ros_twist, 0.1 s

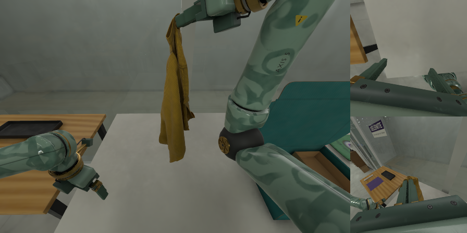R 504 -17 571, 66 67 -34, 71 -70 0, 3. L 341 281 133, 0 0 -100, -32 -95 0, 110. Base. Head 0 39. Camera 150 0 591, 78 0 -63, 0 -100 0

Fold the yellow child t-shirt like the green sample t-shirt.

right_twist: {linear: {x: 0.000, y: 0.000, z: 0.000}, angular: {x: 0.00, y: 0.00, z: 0.00}}
right_gripper: {position: 0.001}
left_twist: {linear: {x: 0.000, y: 0.000, z: 0.000}, angular: {x: 0.00, y: 0.00, z: 0.00}}
left_gripper: {position: 0.110}
cmd_vel: {linear: {x: 0.000, y: 0.000}, angular: {z: 0.00}}
head: {pan: 0.00, tilt: 0.00}
